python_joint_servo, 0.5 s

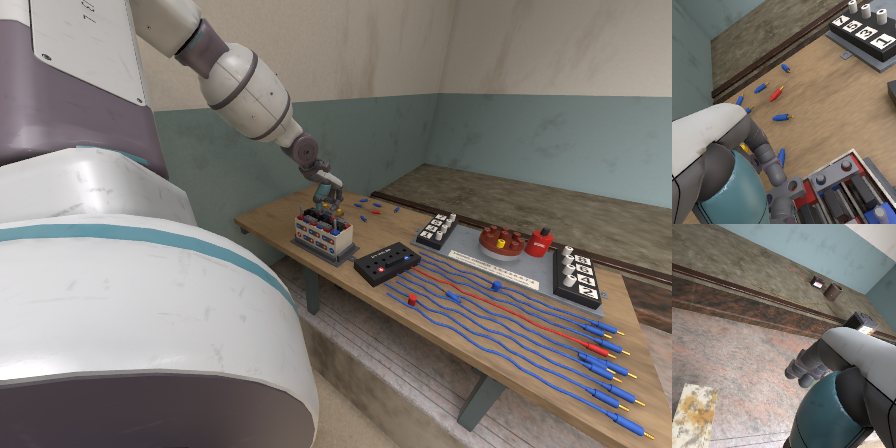R joints 115 39 -45 99 57 -106 42, 805 -215 359, 0 0 -100, 100 -1 0, 119, tips 21 -14 152, 30 130 154, 6 130 155. L joints 46 137 -59 115 119 -15 18, 405 747 121, -10 -7 -99, -85 -52 12, 4, tips 24 -39 133, 27 -73 135, 9 -56 78. Torso joints 344. Base. Head 70 31. Camera 193 84 496, 29 80 -52, 94 -34 0
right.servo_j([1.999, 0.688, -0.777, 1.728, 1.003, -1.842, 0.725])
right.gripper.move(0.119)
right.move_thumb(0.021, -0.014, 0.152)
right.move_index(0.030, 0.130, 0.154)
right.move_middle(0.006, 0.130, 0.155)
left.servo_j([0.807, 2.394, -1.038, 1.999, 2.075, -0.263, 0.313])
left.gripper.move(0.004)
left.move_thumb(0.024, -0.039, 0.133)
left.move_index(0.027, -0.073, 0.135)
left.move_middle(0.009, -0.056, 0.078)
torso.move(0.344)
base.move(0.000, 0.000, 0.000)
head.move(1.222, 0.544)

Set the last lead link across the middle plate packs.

right.servo_j([1.999, 0.689, -0.776, 1.727, 1.003, -1.841, 0.724])
left.servo_j([0.772, 2.404, -1.049, 2.015, 2.055, -0.199, 0.341])
left.gripper.move(0.000)
left.move_thumb(0.025, -0.045, 0.130)
left.move_index(0.028, -0.067, 0.133)
